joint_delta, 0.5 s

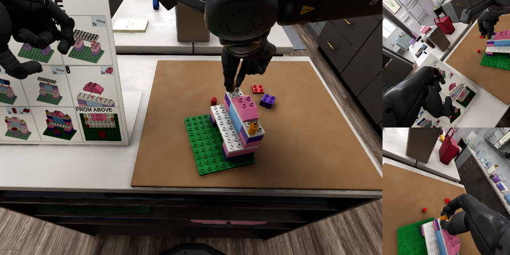R joints 141 22 -108 110 -90 89 -68, 483 -71 130, 1 2 -100, 88 -48 0, 7, tips 16 36 124, 24 58 126, 6 58 126, -10 43 56, -22 42 51. L joints 131 64 -75 121 100 -90 42, 409 223 221, 0 0 -100, -94 34 0, 21, tips 16 -22 107, 17 -72 108, 7 -44 74, -10 -41 66, -21 -39 59. Torso joints 166. Base. Head 2 42. Camera 169 4 386, 60 2 -80, 3 -100 -1

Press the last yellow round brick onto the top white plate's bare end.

R502500503499507504497493t499509497i499494498m500494497r500499501l501499501 L501500500500501499500501t501500500i500500500m500500500r500500500l500500500 B500500500 E500500
